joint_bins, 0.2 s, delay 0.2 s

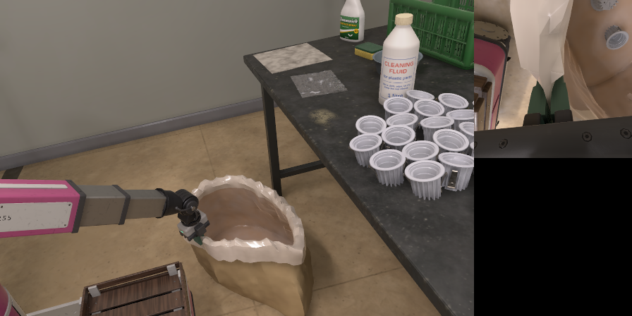R joints -30 57 108 110 0 -52 -92, 501 323 320, 7 4 -100, 85 52 8, 2. Camera 554 -639 1263, 11 83 -55, 97 -22 -14

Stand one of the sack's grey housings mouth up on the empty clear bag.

128 139 137 137 128 104 128 0
